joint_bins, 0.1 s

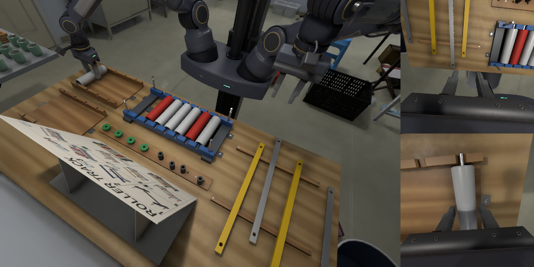R joints 16 43 -36 81 12 48 -49, 443 -519 834, 1 0 -100, 3 -100 0, 50. L joints 65 37 95 99 -54 97 35, 406 296 1060, 0 0 -100, 2 -100 0, 36. Torso joints 506. Camera 878 279 1372, -57 -27 -77, -50 86 7

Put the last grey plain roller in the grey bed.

128 128 128 128 128 128 128 23 128 128 128 128 128 128 128 83 128
